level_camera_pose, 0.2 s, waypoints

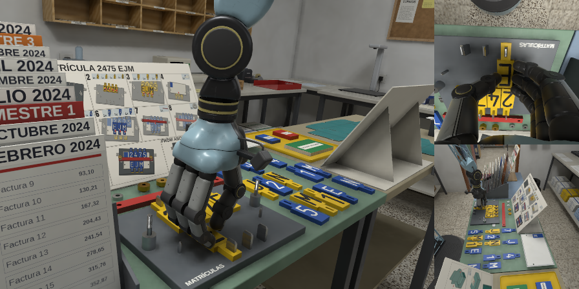R 9 285 502, 0 100 1, -74 0 -68, 20, tips 0 -22 176, 30 21 178, 0 21 178, -30 21 178. Base. Camera 335, 3 29 96, 100 -9 0
R502571375500600501426500432020t500500500i500500500m500500500r500500500 B500500500

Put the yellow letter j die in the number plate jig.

R502570376499600501426500432021t500499500i500501500m500501500r500501500
